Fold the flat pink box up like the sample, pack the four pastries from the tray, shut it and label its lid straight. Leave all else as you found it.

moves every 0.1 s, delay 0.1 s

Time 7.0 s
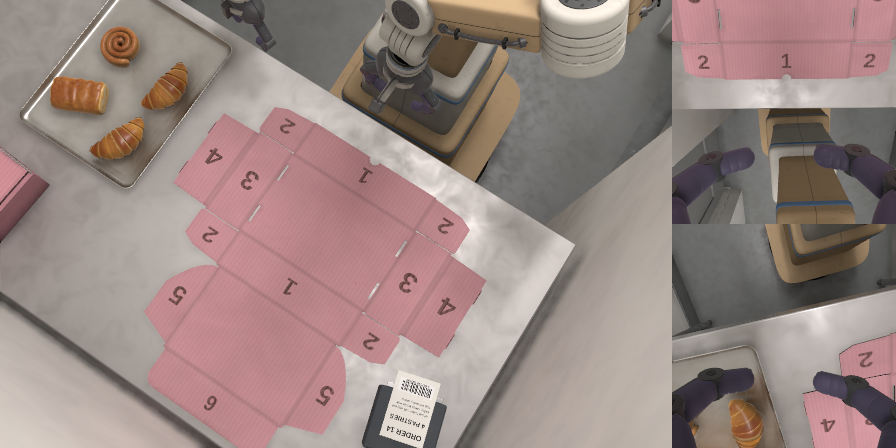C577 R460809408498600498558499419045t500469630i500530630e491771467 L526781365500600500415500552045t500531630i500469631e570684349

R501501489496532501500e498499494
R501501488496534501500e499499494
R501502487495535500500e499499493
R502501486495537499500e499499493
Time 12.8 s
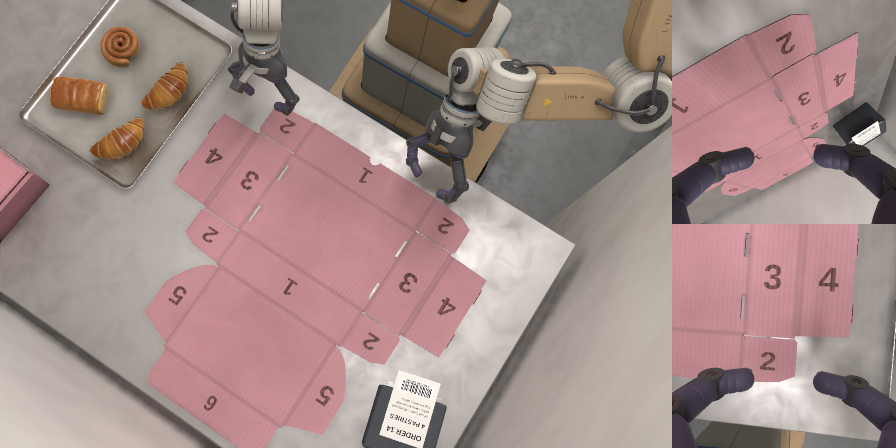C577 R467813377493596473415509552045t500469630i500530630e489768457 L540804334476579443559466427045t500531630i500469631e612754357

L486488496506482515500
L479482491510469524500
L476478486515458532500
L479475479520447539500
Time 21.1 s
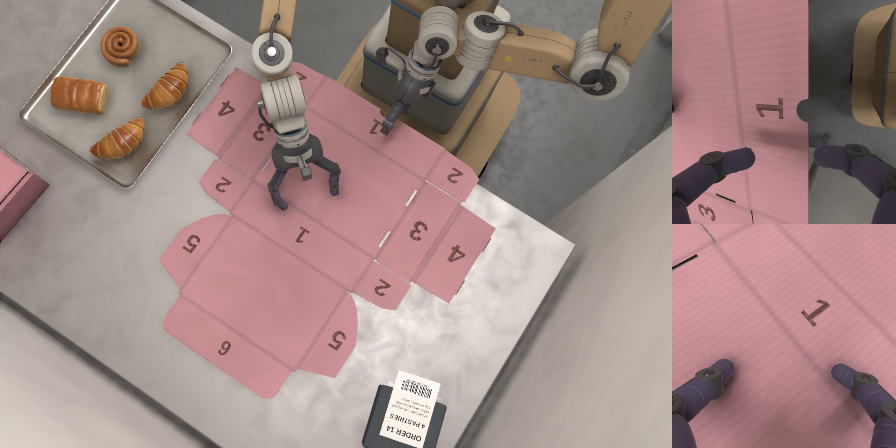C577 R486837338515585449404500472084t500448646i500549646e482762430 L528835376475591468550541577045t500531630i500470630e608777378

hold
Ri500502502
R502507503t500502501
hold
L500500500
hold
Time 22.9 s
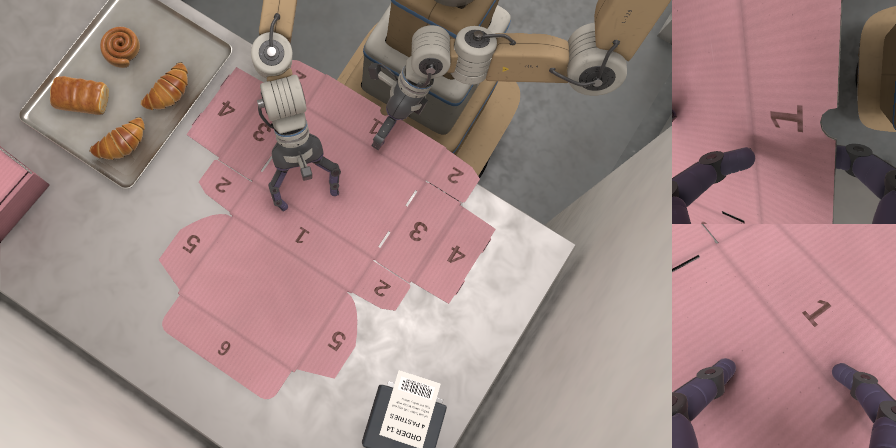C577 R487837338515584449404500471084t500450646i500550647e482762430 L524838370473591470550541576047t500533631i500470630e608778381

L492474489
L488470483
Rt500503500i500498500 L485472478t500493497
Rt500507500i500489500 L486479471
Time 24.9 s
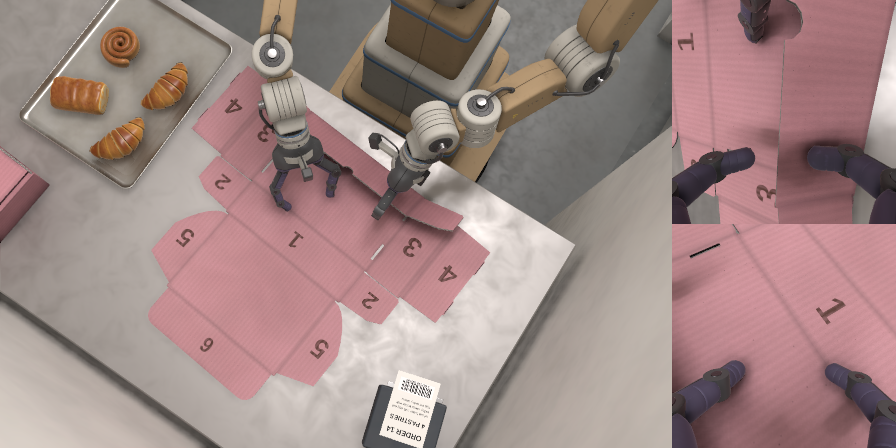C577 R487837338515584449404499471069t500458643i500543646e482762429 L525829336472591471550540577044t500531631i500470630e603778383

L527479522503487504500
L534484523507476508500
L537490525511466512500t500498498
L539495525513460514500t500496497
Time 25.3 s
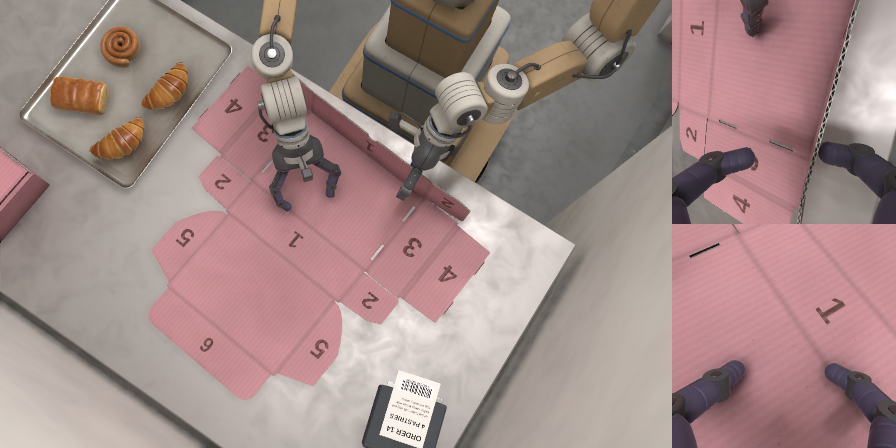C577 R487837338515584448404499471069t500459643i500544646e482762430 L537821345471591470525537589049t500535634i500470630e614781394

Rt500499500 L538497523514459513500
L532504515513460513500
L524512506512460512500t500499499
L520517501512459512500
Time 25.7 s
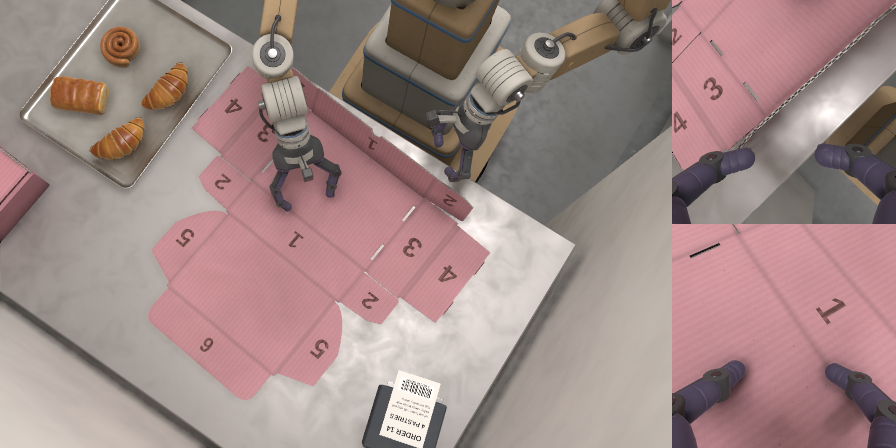C577 R487837338515584448404499471069t500459643i500544646e482762429 L552822352470591471463517591045t500532631i500470630e627781404

L518517500512460512500
L513512501508473507500
hold
L502500500500498500500
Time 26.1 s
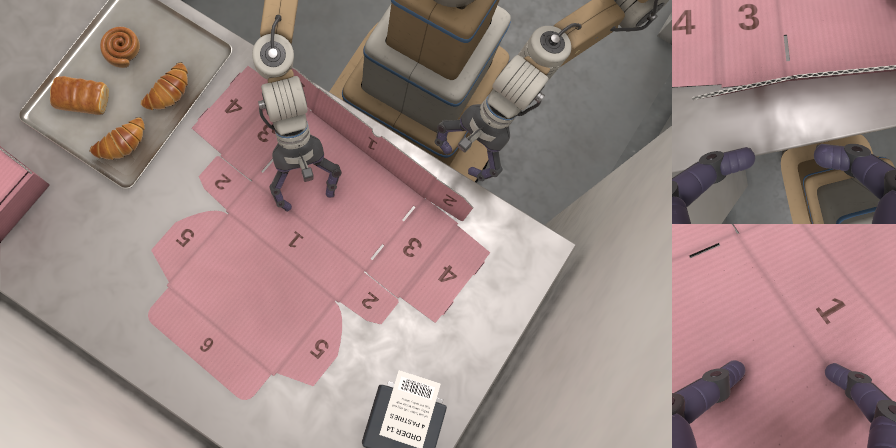C577 R487837338515584448404499471069t500459643i500544646e482762429 L558829352472591470424497565045t500531630i500470630e627781412

hold
hold
hold
hold
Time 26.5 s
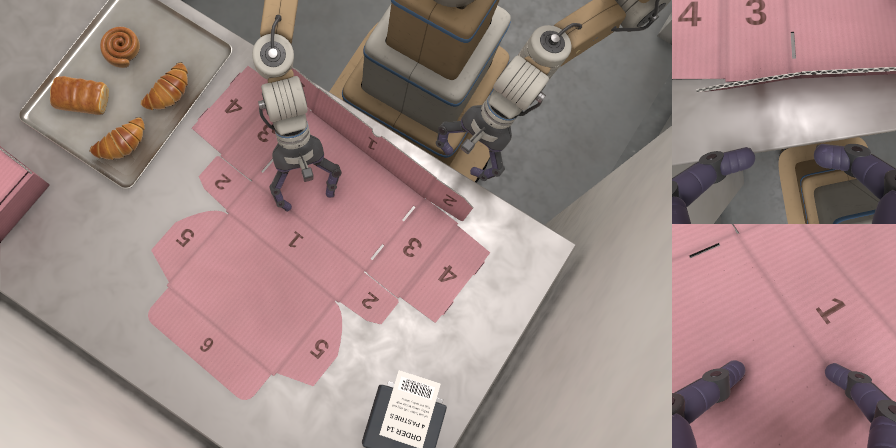C577 R487837338515584448404499471069t500459643i500544646e482762430 L558829352472591470423497564045t500531630i500470630e627780412

L499499501
hold
hold
L491491494494519495500
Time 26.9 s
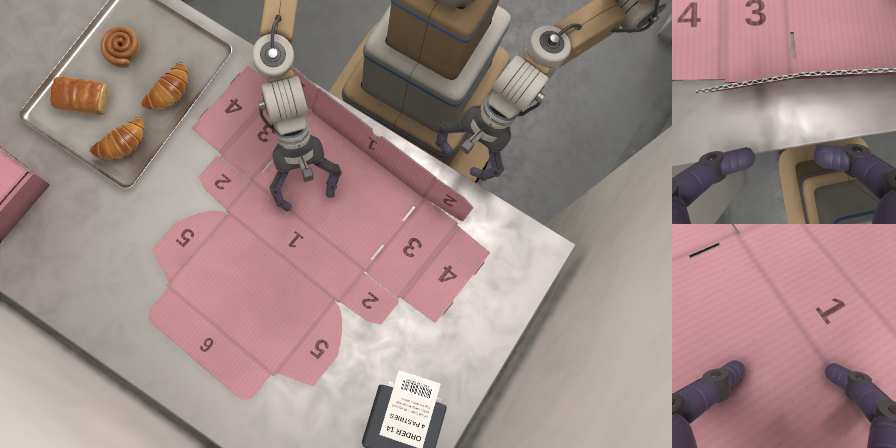C577 R487837338515584448404499471069t500459643i500544646e482762430 L558829352472591470423497564045t500531630i500470630e627781411

L483483486489538491500
L480481482488545489500
L480483484488545488500
L477489489486545487500
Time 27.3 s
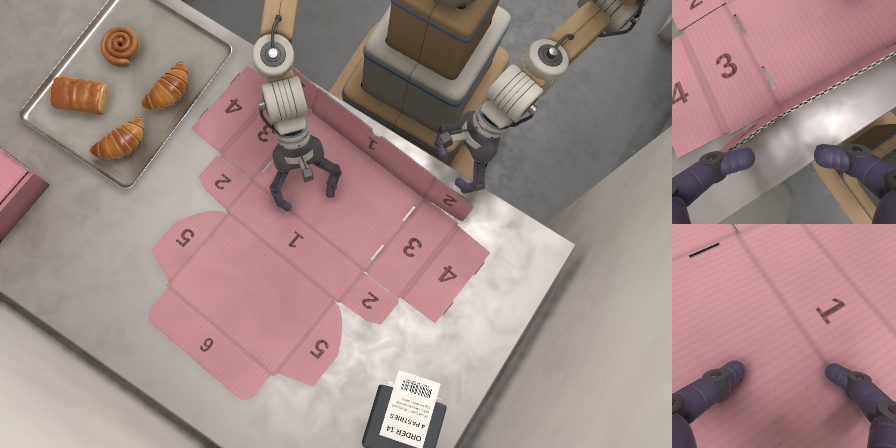C577 R487837338515584448404499471069t500459643i500544646e482762430 L550822345468591473475519595045t500531630i500470630e614782410

L475498494485543488500
L473506498485543487500
L471508499485541487500
L469503492488533490500
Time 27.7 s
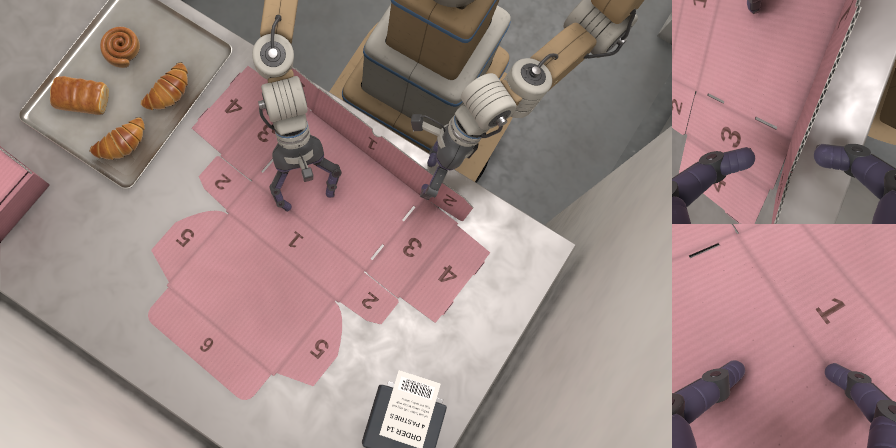C577 R487837338515584448404499471069t500458643i500544646e482762430 L538823343469591473540539583045t500531630i500470630e612781396

L468499483493521494500
L470501478497511498500
L476506477t500499500
L482512480t500498500e485490477
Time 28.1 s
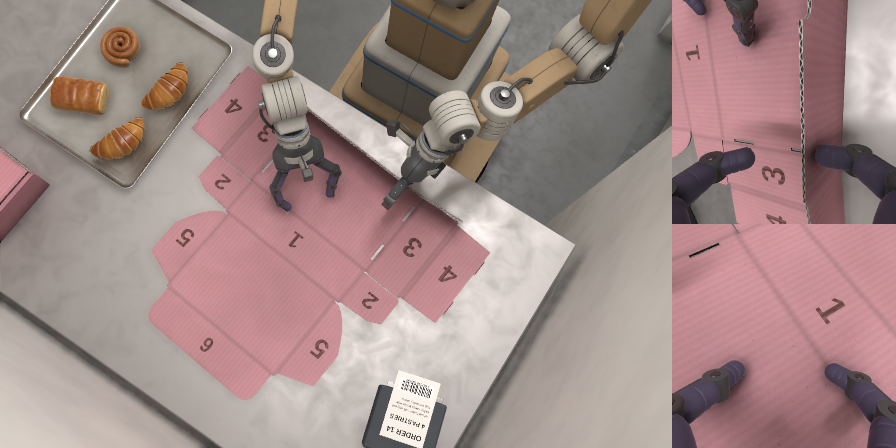C577 R487837338515584448404499471069t500458643i500544646e482762430 L527825334469591473558540570046t500533630i500470630e601778385

L485516483
L489518487
L492519491t500498501
L494523493t500499503
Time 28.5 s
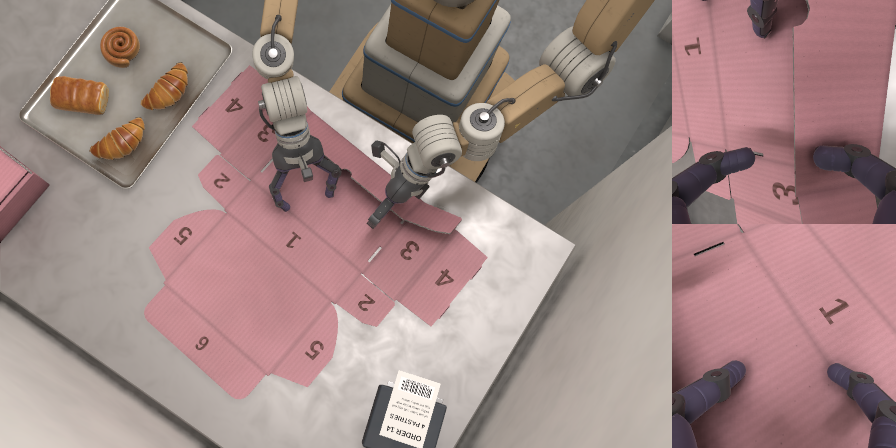C577 R487837338514584448404499472072t500460643i500548646e482762429 L522832329469591473558540571042t500528625i500470630e597774378

L495527494
L497524495t500506510
L499520496t500510515
R499501498500500500500 L499500498500500500500t500513518
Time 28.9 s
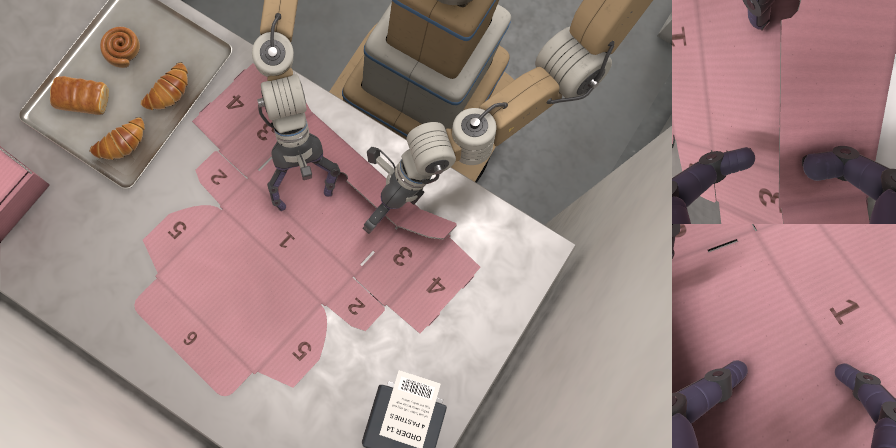C577 R486837338514584448404499472076t500461643i500553646e482761429 L521835328470592474559540571035t500522617i500470630e595773376

Lt500516519
Lt500516515
Lt500515512
Lt500515512
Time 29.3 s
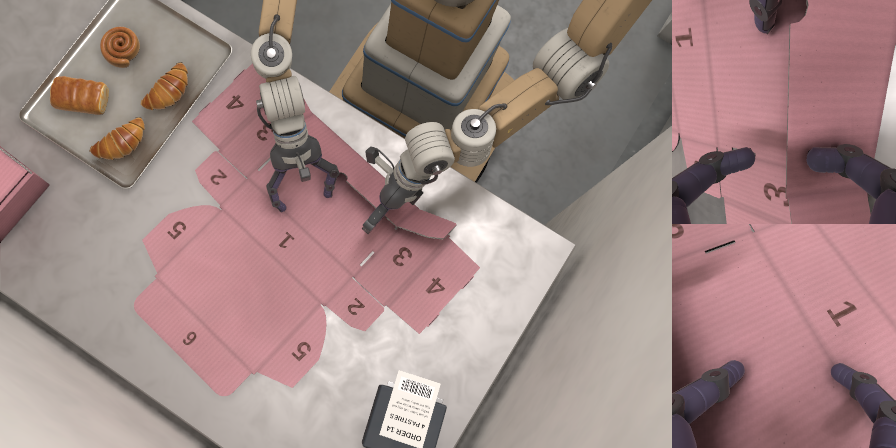C577 R486837338514584448404499472075t500458643i500549646e482761429 L520832327470592474559539571039t500525626i500470630e595773377

R501502501 L501507501499501502500
R501504501 L504498504499505503500t500515511
R501505501 L512490507500503503500t500515510
R502505502 L523484510502494504500t500513507
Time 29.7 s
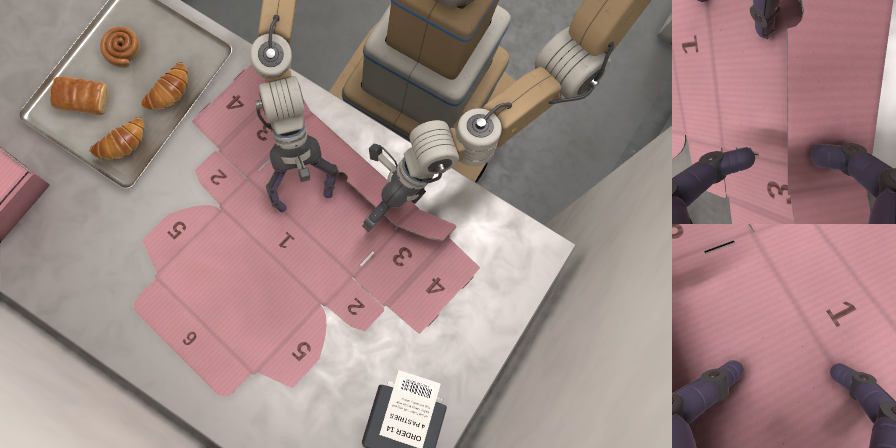C577 R485837337514584448404499472075t500457643i500548646e482761429 L522829329467591475561540568049t500536635i500470630e597775379

L533482512506481507500
L541487515511469509500t500501500
L545492516514462511500t500495497
L546495516516458511500t500491494
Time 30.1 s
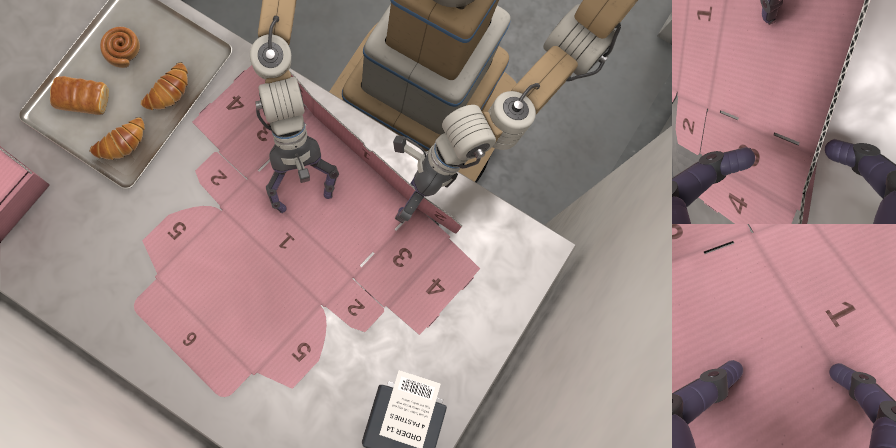C577 R485837337514584448404499472074t500457643i500548646e482761429 L537824334465591475525534590054t500540636i500470630e603780396

L541500512516457511500t500492495
L532509505515457510500t500495497
L525515499515458510500
L522518497514459509500i500498501
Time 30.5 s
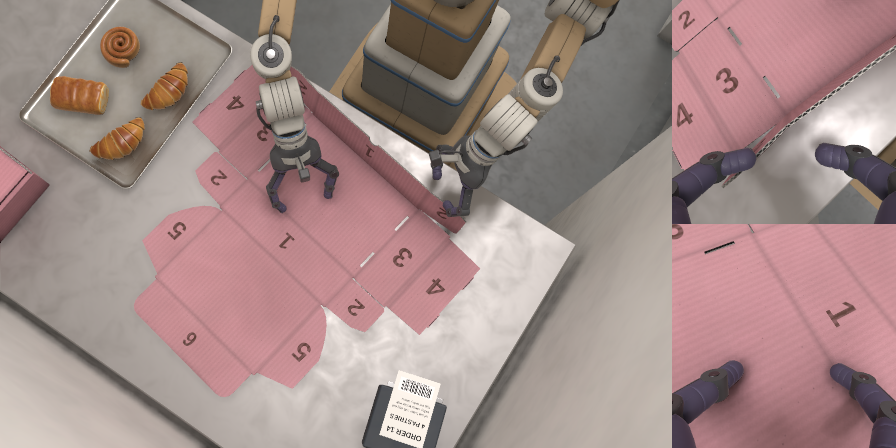C577 R486837337514584447404499472074t500457643i500548646e482761429 L551827336466590475456508590040t500532631i500475626e603781410

L519518498512465507500t500499499e502499507
L511512499507481504500i500491507e503500502
Li500488508e501500500
Li500487509
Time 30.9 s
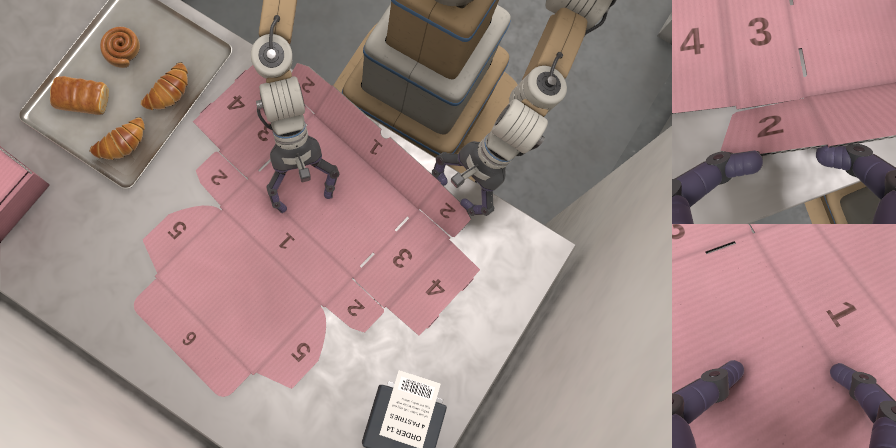C577 R486837337514584447404499472074t500458643i500548646e482760428 L555830336467591474436499577040t500533631i500476625e604781412

L501503499t500498498i500486509
Lt500497498i500484509
Li500483510
Li500482510
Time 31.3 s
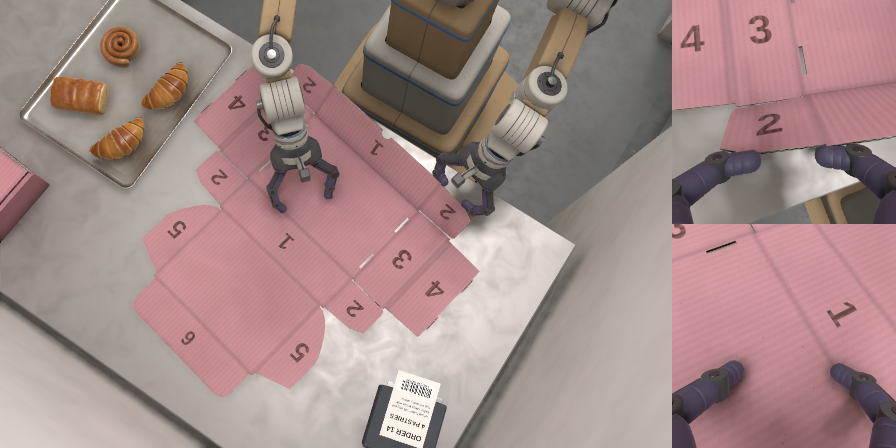C577 R486837337514584447404499472074t500458643i500549646e482760428 L555830336468591473436500577041t500531629i500473628e605781412

Li500483509
Li500485506
Lt500501500
hold
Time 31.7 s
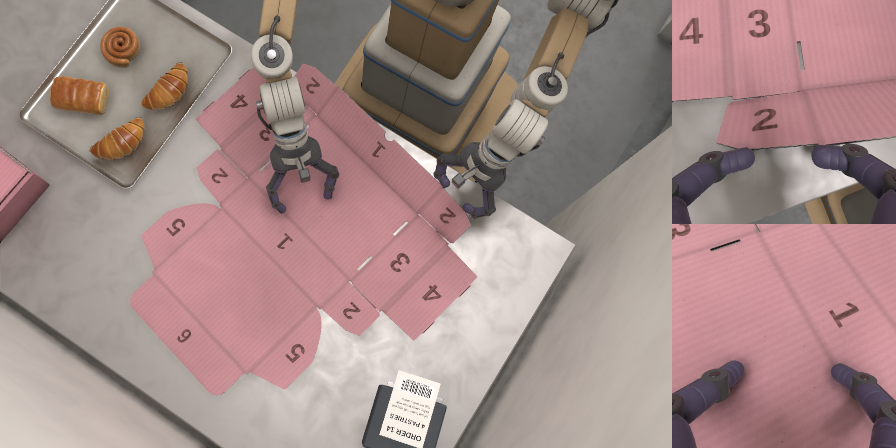C577 R486837337514584447404499472075t500458643i500549646e482760428 L555830336468591473436500577043t500529629i500469631e605781412

L500501499e501501496
R502508504 L504496503t500502501
R502510504 L508488507501501500500t500503501
L500486508497512497500i500494502
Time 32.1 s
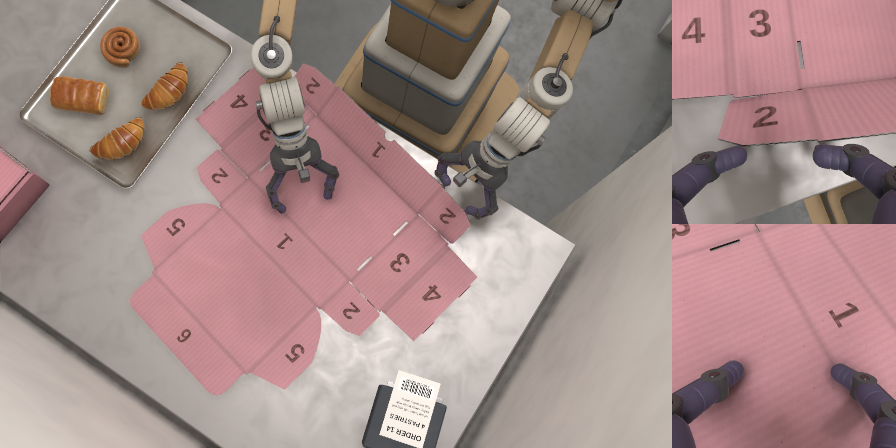C577 R485837337514584447404499472075t500457643i500549646e482760428 L556828338468591474436500577057t500531630i500457636e606781413

R502510505 L489487506492526493500t500501500i500509496
L483489504490534491500t500499500i500512495
L481490504489536491500t500499500i500511495
L478491506489537491500
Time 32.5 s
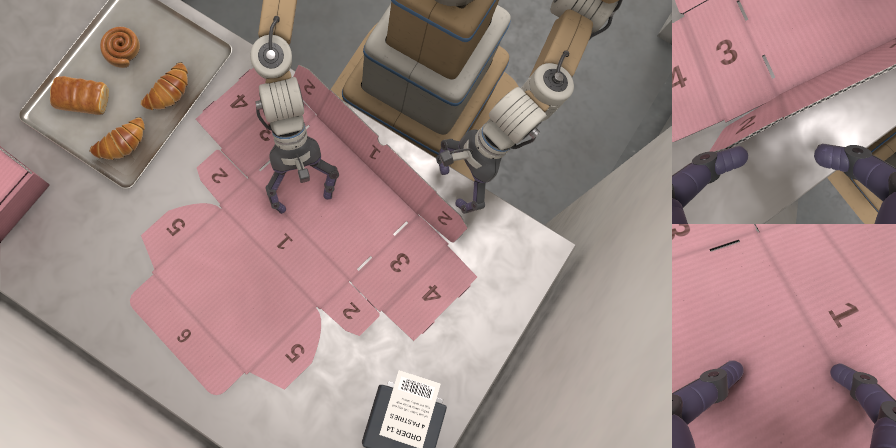C577 R485837337514584447404499472075t500457642i500548646e482760428 L550823340467591475477518596048t500531630i500467632e606781409

L476494509489536491500
L472498512488536491500
L469501515487537491500
L469503517488535492500
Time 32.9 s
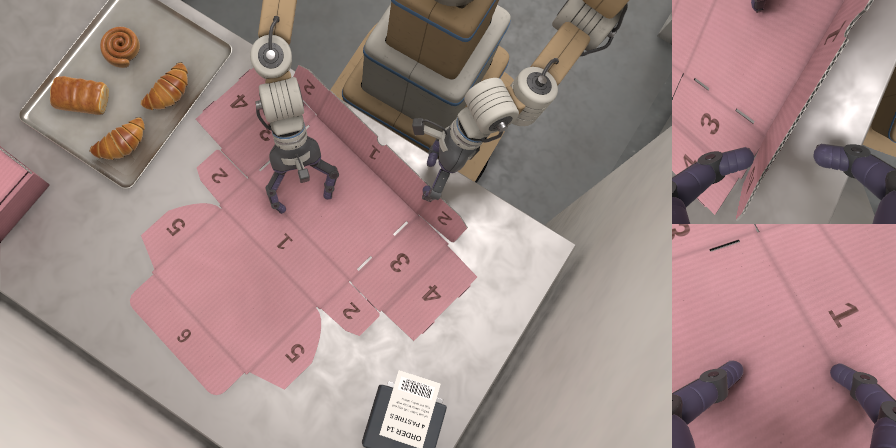C577 R485837337514584447404499472075t500457642i500548646e482760428 L539822345467592476532534588045t500531630i500469630e608781399

L469503517488534492500
L479502512492524494500
L492500505497510498500
hold
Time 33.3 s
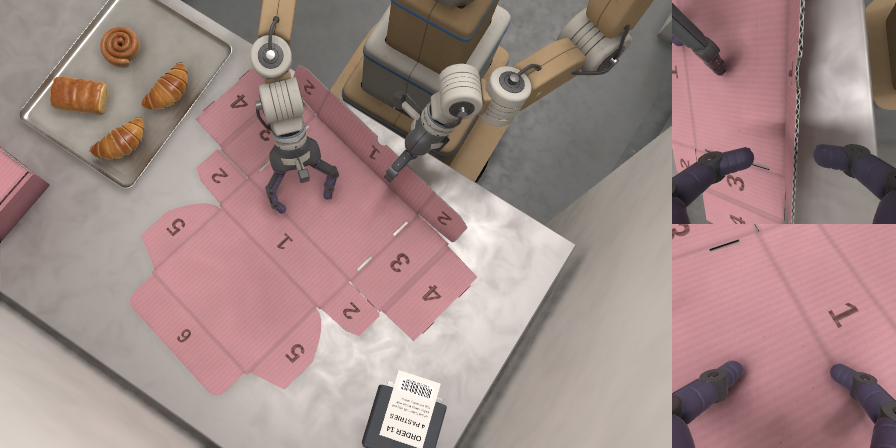C577 R485837337514584447404499472075t500457642i500548646e482760428 L530823350468592476563540567045t500531630i500469630e607780390

hold
hold
hold
L501500499
hold
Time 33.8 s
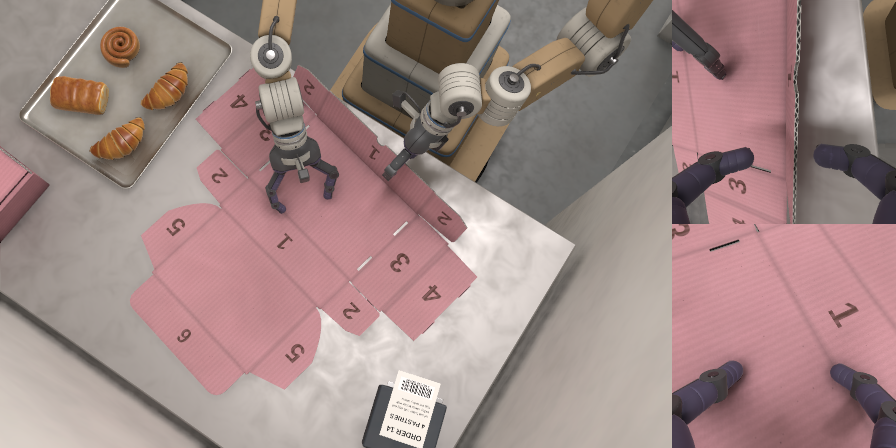C577 R485837337514584447404499472075t500457642i500548646e482760428 L530823350467591476562540567045t500531630i500469630e607780391

hold
hold
L492504495499502500500
L483508488499504500500
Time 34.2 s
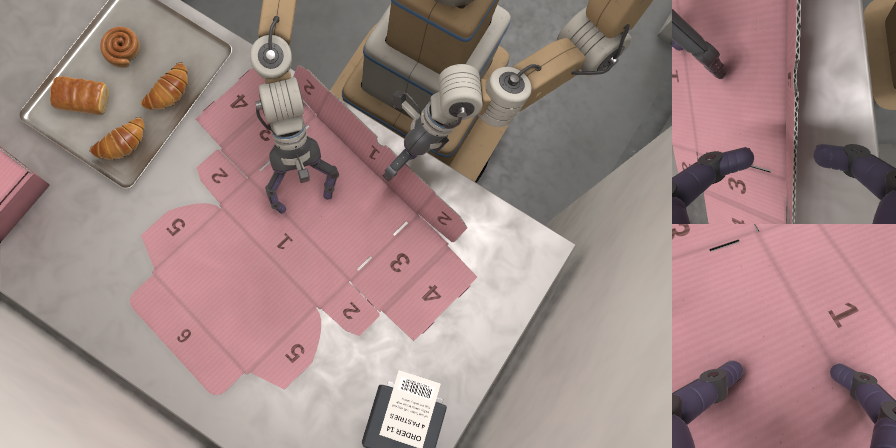C577 R485837337514584447404499472075t500457642i500548646e482760428 L529824349467591476563540566045t500531630i500469630e607780389

L480502483499504500500
L481492482
L480492481
L479496480
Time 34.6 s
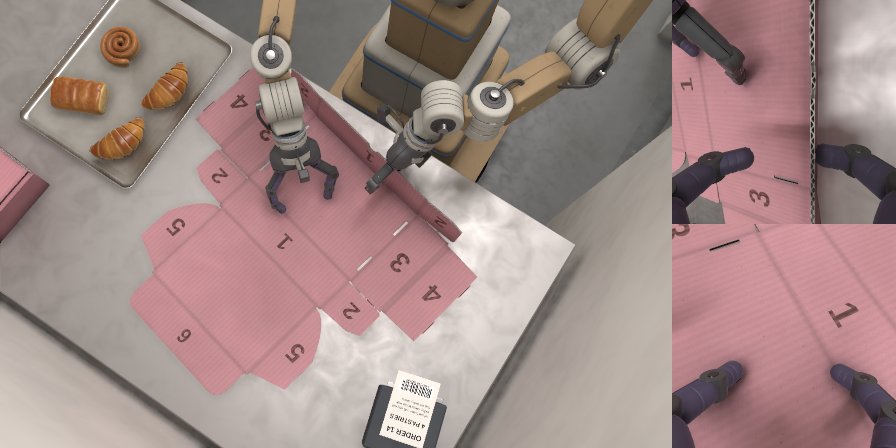C577 R485837337514584447404499472075t500457642i500548646e482760428 L520824341466591477566541564046t500532630i500469630e599776382

L480502481
L482507482t500499500
L484512484501500499500
L487515486503500498500t500498500
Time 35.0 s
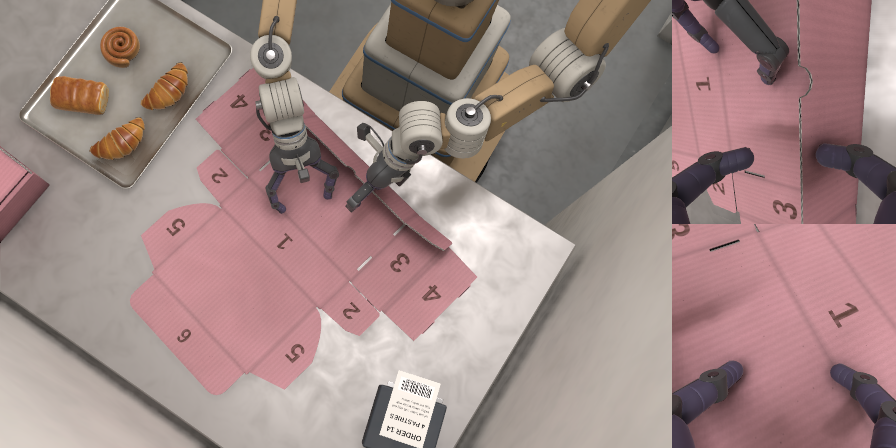C577 R485837337514584447404499472075t500457642i500548646e482760428 L512827334467592477566539564048t500533631i500469630e591771375

L490516489504500496500t500497499
L492515491504500496500t500496500
L495511494
L497508496t500496504
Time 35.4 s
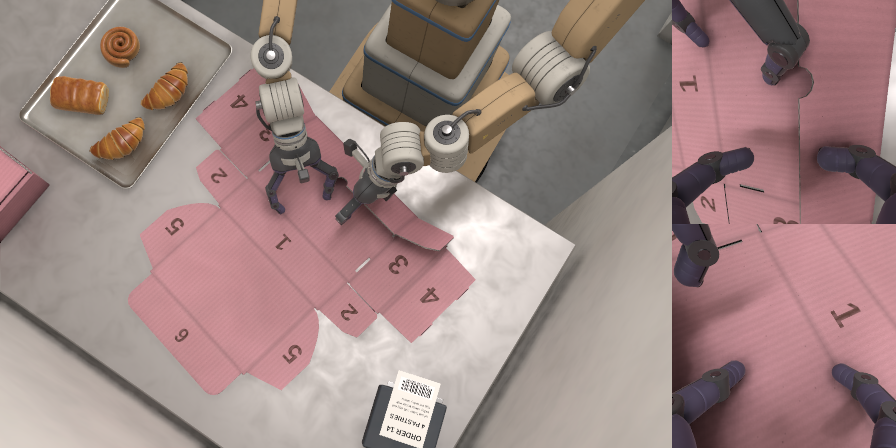C577 R485837336514584447404499473075t500459643i500550646e482759427 L510831331473595483568532566047t500533625i500469630e583765371

Lt500496506
hold
L498505497t500494506i500505500
L500499499t500495505
L503492502498501503500i500505500
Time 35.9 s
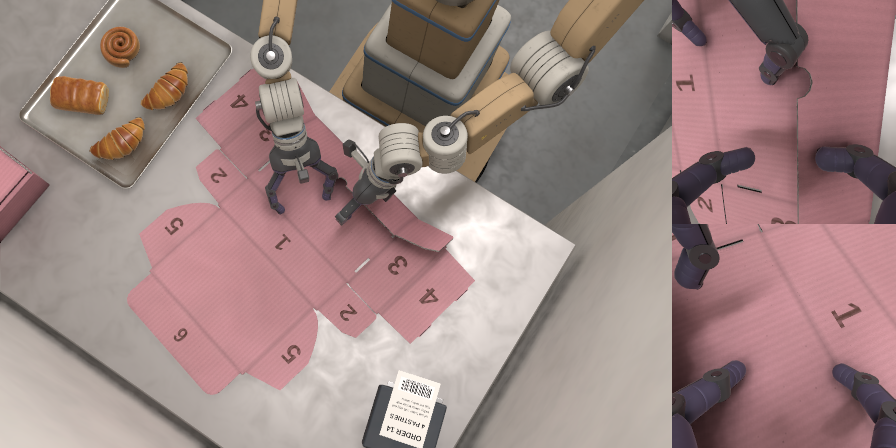C577 R485837336514584447404499473075t500459643i500550646e482759427 L510831331473595483568532566042t500531628i500472630e584766371

L509489508i500505500
L516488514t500495500i500505500
L522491519500501500500t500496500i500505500
L525497522501500499500t500499500i500505500
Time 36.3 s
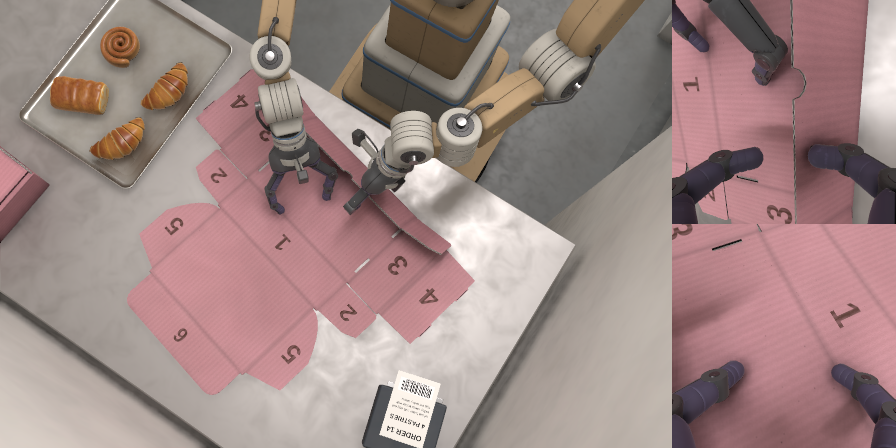C577 R485837336514584447404499473075t500458642i500550646e482760428 L515826336470594482568534565031t500526630i500478630e590772377

L530505526500499497500t500503500i500505500
L532510529499499496500t500503500i500505500
L523508521i500505500
L510503509500500498500i500505500
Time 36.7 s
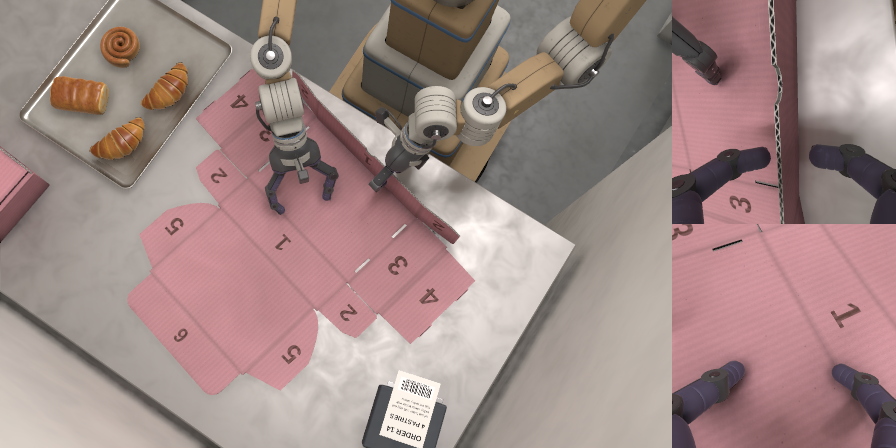C577 R485837336514583447404499473075t500459642i500550646e482760428 L526829347474595481569532565028t500528630i500483630e600778385

R503510506e499494494 Li500505500
Re496491493 Li500505500
Li500505500
R502509506502500500500e498493493 Li500505500
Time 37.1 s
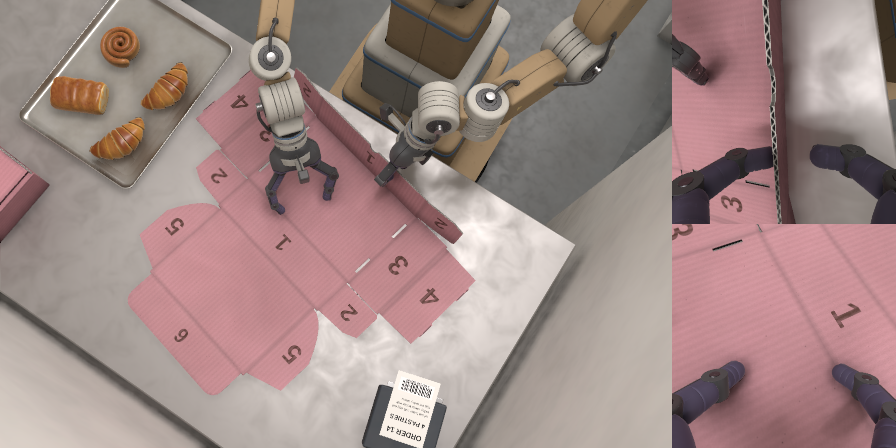C577 R485837336514583447404499473075t500458642i500550646e480758427 L526829347475595481569531565023t500528630i500489631e600777385

R499505503502506500500e498497496 Li500505500
R496501499503512500500 Li500505500
R494497497503515499500 Lt500495500i500501499
R494494497502514499500 Lt500490498i500507495
